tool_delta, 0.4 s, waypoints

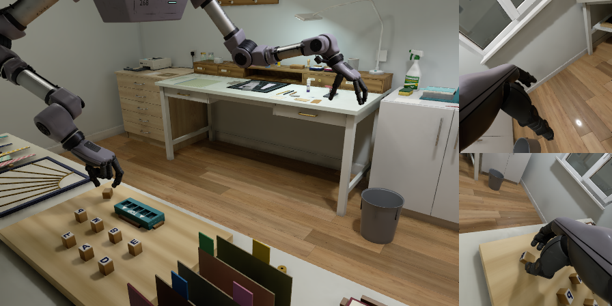R -376 455 899, 1 100 0, 100 -1 2, 36, tips 15 21 124, 23 72 125, 5 73 125, -11 40 66, -27 37 59. L 430 322 1274, 0 100 0, -79 0 61, 96, tips 15 12 123, 26 -105 124, 5 -106 125, -16 -106 122, -40 -102 103. Base. Camera 530, -1 38 92, 100 3 0

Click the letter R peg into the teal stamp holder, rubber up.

R501501525500500500500t500500500i500500500m500500500r500500500l500500500 L500500500 B500500500
